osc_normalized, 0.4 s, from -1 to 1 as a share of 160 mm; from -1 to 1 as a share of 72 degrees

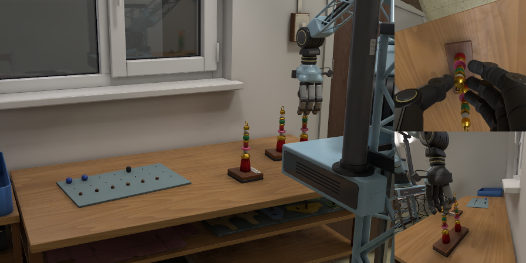R 743 -256 195, 0 1 -100, -95 31 0, 19, tips 0 -22 176, 30 21 178, 0 20 178, -30 19 178. Base. Camera -875 940 629, 88 -39 -26, -41 -91 0

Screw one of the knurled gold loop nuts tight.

[0.001, -0.002, -0.003, -0.001, 0.000, -0.167, 0.97, 0.000, 0.029, -0.013, 0.000, -0.005, -0.006, 0.000, -0.010, -0.005, 0.000, -0.015, -0.007, 0.000, 0.000, 0.000]
